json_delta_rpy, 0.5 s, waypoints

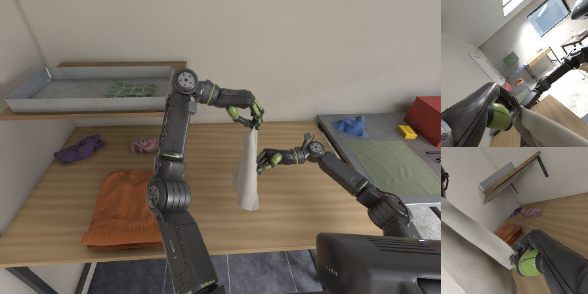R 542 49 165, -62 74 -28, 77 64 -1, 0, tips 16 48 121, 21 58 126, 4 54 124, -12 51 121, -27 53 109. L 499 98 390, -6 -50 -86, 9 86 -50, 0, tips 15 -48 120, 23 -58 125, 4 -57 125, -12 -52 122, -28 -54 110. Base. Camera -46 231 777, 76 -6 -65, -6 -100 1

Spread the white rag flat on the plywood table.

{"right": {"position": {"x": -5.4, "y": -7.4, "z": -0.2}, "rotation": {"roll": -1.2, "pitch": -0.9, "yaw": -1.0}, "thumb": {"thumb_x": 3.1, "thumb_y": 19.7, "thumb_z": -10.3}, "index": {"index_x": -1.0, "index_y": -17.7, "index_z": -7.3}, "middle": {"middle_x": 0.6, "middle_y": -5.3, "middle_z": -2.4}, "ring": {"ring_x": 0.0, "ring_y": 0.3, "ring_z": 0.0}, "little": {"little_x": 0.1, "little_y": 0.0, "little_z": 0.0}}, "left": {"position": {"x": -2.8, "y": 1.6, "z": -1.6}, "rotation": {"roll": 0.0, "pitch": 0.0, "yaw": 0.2}, "thumb": {"thumb_x": 3.4, "thumb_y": -18.3, "thumb_z": -9.8}, "index": {"index_x": -2.3, "index_y": 16.5, "index_z": -7.0}, "middle": {"middle_x": 1.0, "middle_y": 6.8, "middle_z": -3.1}, "ring": {"ring_x": 0.0, "ring_y": 0.1, "ring_z": 0.0}, "little": {"little_x": 0.0, "little_y": 0.1, "little_z": 0.0}}, "base": {"forward": 0.0, "left": 0.2, "turn_left": 0.0}}
